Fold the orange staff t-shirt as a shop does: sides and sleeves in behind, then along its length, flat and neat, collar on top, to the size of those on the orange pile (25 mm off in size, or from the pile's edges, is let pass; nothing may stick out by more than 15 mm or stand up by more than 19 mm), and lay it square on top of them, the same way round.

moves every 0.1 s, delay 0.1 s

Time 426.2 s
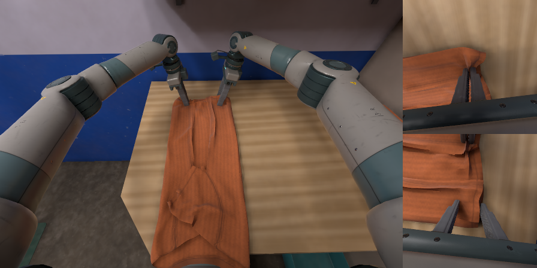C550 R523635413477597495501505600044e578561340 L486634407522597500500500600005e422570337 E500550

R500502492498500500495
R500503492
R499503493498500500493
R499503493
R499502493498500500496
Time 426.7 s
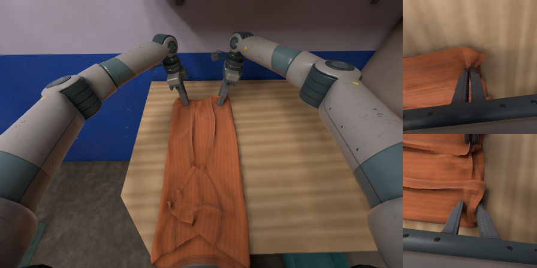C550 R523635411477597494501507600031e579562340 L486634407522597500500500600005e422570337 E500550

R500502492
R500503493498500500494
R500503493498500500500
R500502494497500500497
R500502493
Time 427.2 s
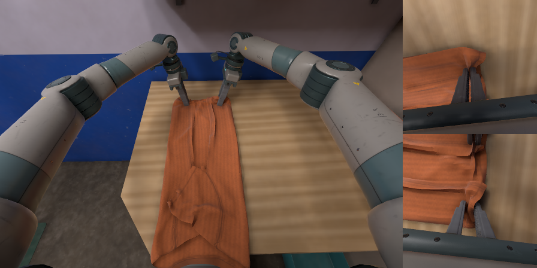C550 R523635409477597492501509600019e579562340 L486634407522597500500500600005e422570337 E500550

R500503494499500500495
R500503494
R500503494500500500497
R500502494
R500502495499500500497
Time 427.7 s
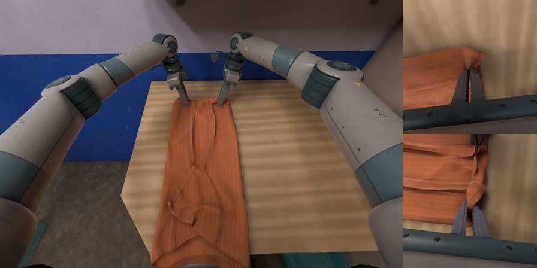C550 R523634408477597491501510599012e580562340 L486634407522597500500500600005e422570337 E500550

R500502495
R500503495
hold
R500503496500500500495
R500503497500500500495
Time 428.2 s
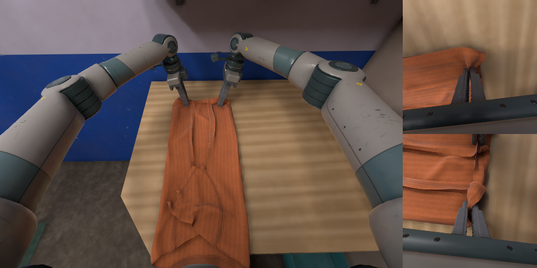C550 R523634407477597490501511599006e581562339 L486634407522597500500500600005e422570337 E500550

hold
R499503497
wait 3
R500500497502499500500 L499499497502501500500
R500497497504498500500 L499498496503501500500
R500493497506498500500 L499494496506501500500
R500488497508499500500 L499489497507501500500
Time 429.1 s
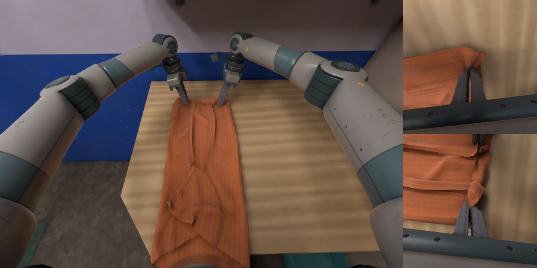C550 R523634406477597491501509600006e583562339 L486634407522597501501499600005e420571337 E500550

R500483497511500500500 L500484497510500500500
R500479496513500500500 L499479497511500499500
R500476496516500500500 L500476495513500499500
R500473495517500501500 L500473495514500499500
R500470493517500501500 L500471493515500500500
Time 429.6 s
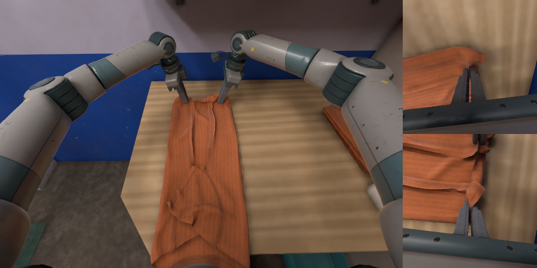C550 R523629406478597505500495600006e593558337 L485628406522597513501487599005e412570335 E500550

R500468492517500501500 L500469492515500500500
R500468490517500501500 L499469491515501500500
R499469489516500500500 L499469490514501499500
R499469488515500500500 L499469489513501499500
R500470487515499500500 L500469488513500499500
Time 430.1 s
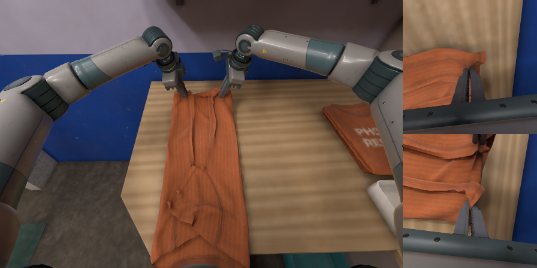C550 R523618403477594527501473596006e606552332 L485618403523592531501468595005e402567332 E500550

R500470486514499500500 L500470486512500500500e483489494
R501470486513500500500 L499470485511500500500
R500471484512500500500 L499471484510500500500
R500471484511500500500 L499471483509500500500
R499471482509500500500 L499472483508500500500
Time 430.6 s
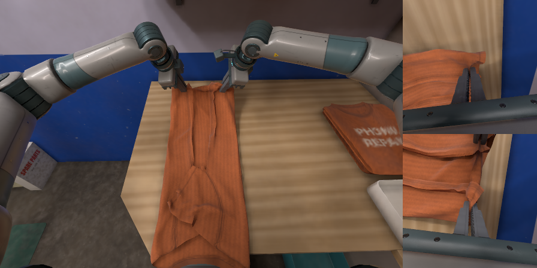C550 R523607398478587543500456590006e613548329 L485606399523586545501453588005e395564329 E500550

R500472481508500500500 L500472482508500500500
R500473480508500500500 L500473480507500500500
R500474479508500500500e508488494 L499474479507500500500
R500475479507500500500e508487494 L499475479506500500500
R500477478506500500500 L499477478505500500500
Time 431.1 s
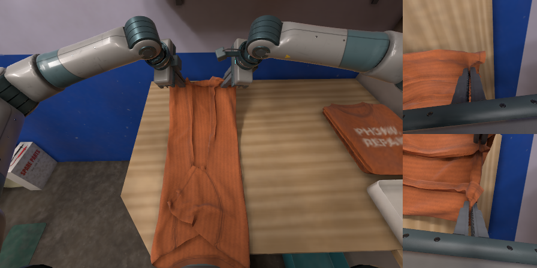C550 R523596392478582553500445584006e618544326 L485596392523581554501444583005e391560328 E500550

R500478480505500500500 L499479480504500500500
R500481481504500500500 L499481481504500500500
R500484483503500500500 L500484483
R500487485 L500486485
R500490488502500500500 L500489488
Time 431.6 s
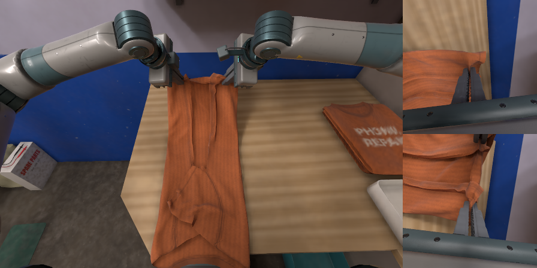C550 R523588385477578559500440580006e621539324 L484588385523578559501440580005e389557327 E500550

R500492490 L500492490501500500500
hold
L500497496
R500498498
hold
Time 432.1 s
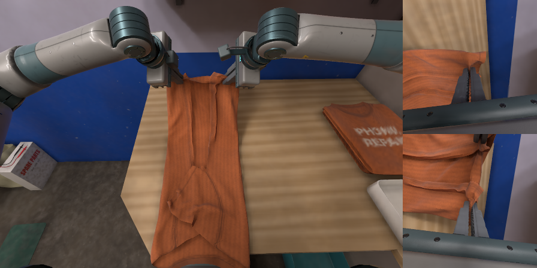C550 R523586381477577560500439579006e621538323 L484586382523577559501439579005e389555327 E500550

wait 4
R499498499
hold
hold
B497500500
R500499499 B490500500
B479500500
B467501500
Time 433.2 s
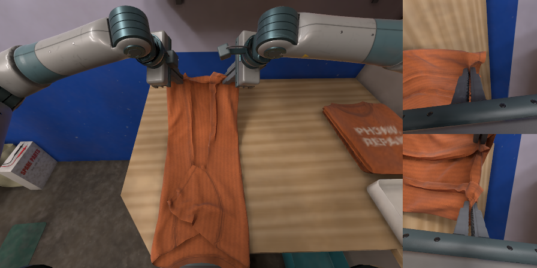C550 R523586381477577559500439579006e621537322 L484586381523577559501439579005e388555326 E500550

B456501500
B448501500
R500498499501500500500 B441500500
B435501500
B431501500
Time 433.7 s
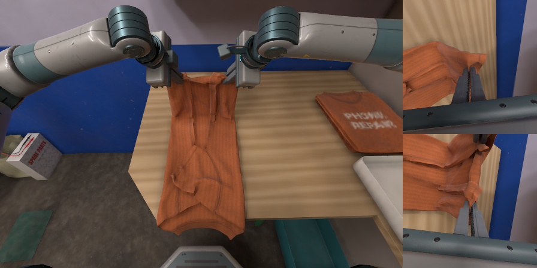C550 R523585381477577560500439579006e622537323 L484585381523577559501439579005e388555326 E500550

B430501500
B430501500
B433501500
B438501500
B444500500
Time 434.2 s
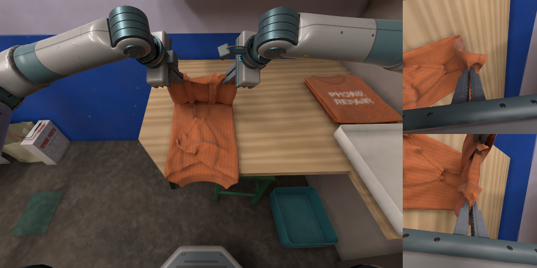C550 R523585382477577560500438579006e621538324 L484585382523577560501439579005e388555327 E500550

B452500500
B461501500
B472501500
B483500500
hold
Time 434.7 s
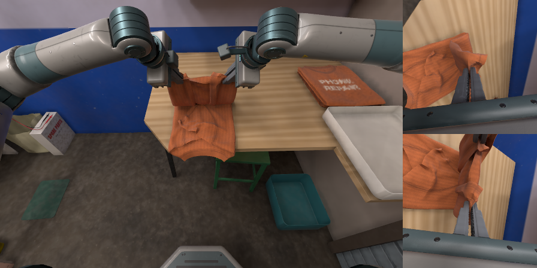C550 R523585382477577560500438579006e621538325 L484585382523577560501439579005e388555328 E500550

hold
hold
hold
hold
hold
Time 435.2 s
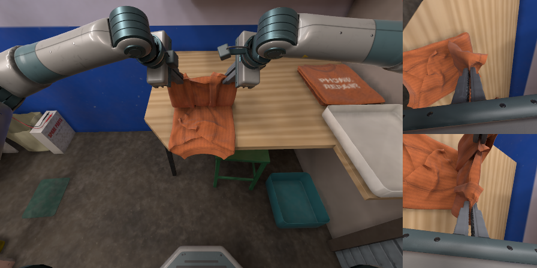C550 R523586381477577560500439579006e621538323 L484586382523577559501439579005e388555326 E500550

hold
hold
hold
hold
hold
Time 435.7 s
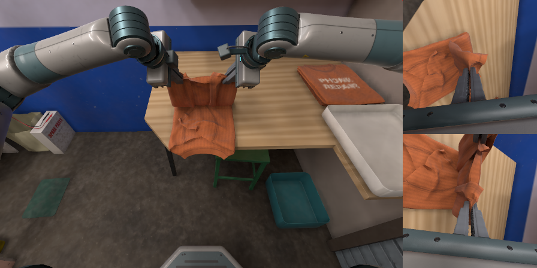C550 R523585381477577560500439579006e621538323 L484585382523577559501439579005e388555327 E500550

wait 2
R500501497 L500501497
R500503494 L500503494
R500506490 L499506490
R500509486501500500500 L499509486501500500500
R499513482 L499513483
R499517479 L499517480
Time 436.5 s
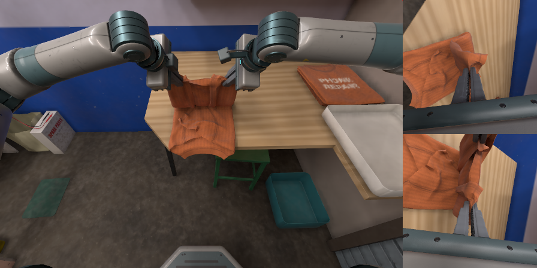C550 R523587379477577560500438579006e622539323 L484587379523577560501439579005e388556326 E500550

R499519478501500500500 L499519479501500500500
R499521477 L499521478502500500500
R500523478502500500500 L499523479
R500523478 L500524479502499500500
R500524479502500500500 L500525480
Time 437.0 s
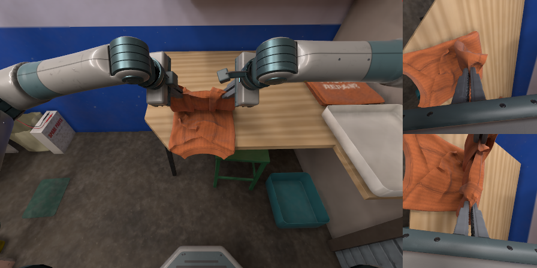C550 R523595372477576561500437578006e623544323 L484595372523576561501437578005e386561325 E500550

R500526480e499518501 L501525481502500500500
R500527481502500499500e499518501 L500526482502500500500e500514496
R499527482 L500527482502500500500e496522494
R499527483502500500500 L499528484502500500500e497524493
R499528483502500500500 L499529485502500500500e499525493
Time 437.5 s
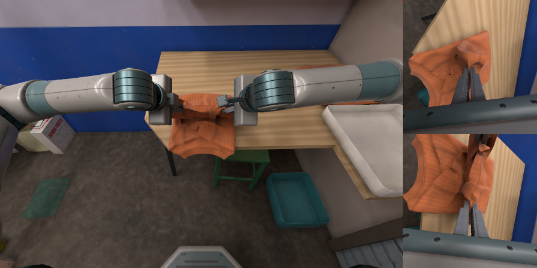C550 R523605365478575563500436576006e623550324 L484605365523574563500435576005e385568323 E500550

R500529485 L499529487
R499530485502500500500 L499529487502500500500
R499529487 L499529488
R499528489502500500500 L499528490502500500500
R499526491 L499526492
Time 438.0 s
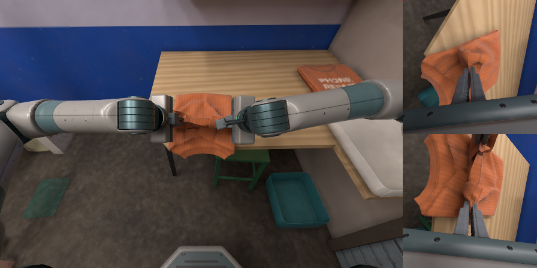C550 R523616359478573564500434575006e622560324 L484616361523573564500434575005e385577320 E500550

R499524493 L500524494
R500521495 L500520495
R500518496e500512498 L500518496
R500513497 L500513498
R500510498 L500510498
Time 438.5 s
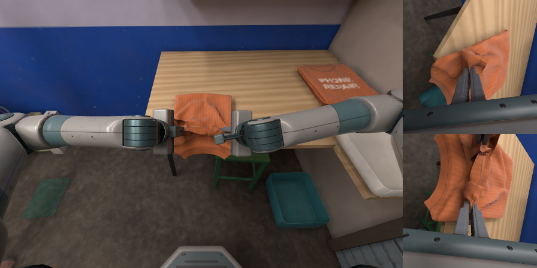C550 R523625357478573565500433574006e621568323 L484625358523572565500433574005e384584318 E500550

R500507499 L500506499
R500503499 L500503499
L500501499
hold
hold
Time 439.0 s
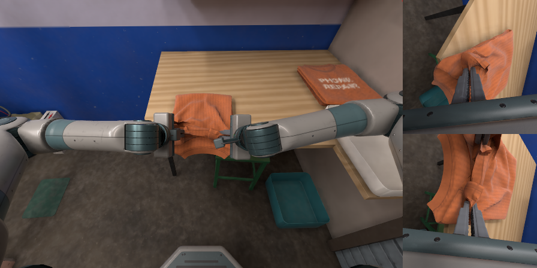C550 R523628357478573565500433574006e621569323 L484628358523573565500433574005e384586317 E500550

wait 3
R500496503501500500516 L500495502500500500517
R500493506500500500500 L500493505
R500492506 L500492505
hold
L500497501
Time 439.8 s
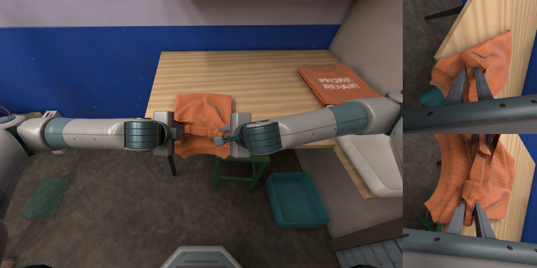C550 R523627358478573565500433574022e621568323 L484627359523573565500433575022e384585317 E500550

hold
R500500498 L500499499
R500500496499500500500 L500500497499500500500
R500500494497500500500 L500500495497500500500
R500500493495500500500 L500500493495500500500
R500500491493500500500 L500500491493500500500
